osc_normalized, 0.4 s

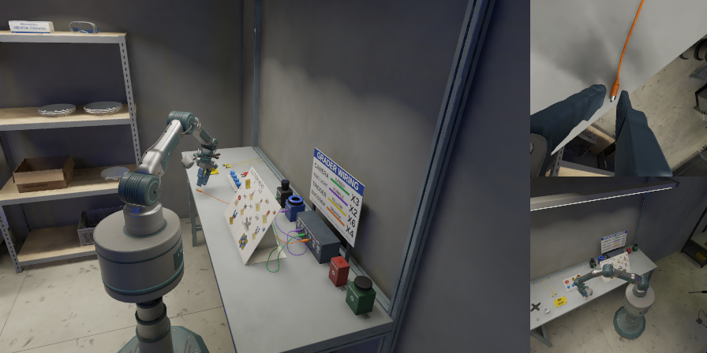R 164 604 50, -24 -23 -94, -56 -76 33, 21. Base. Camera 467 -1185 957, 4 90 -43, 100 -3 3

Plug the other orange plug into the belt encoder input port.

[-0.019, -0.047, -0.147, -0.007, -0.003, 0.000, 0.52, 0.000, 0.000, 0.000]
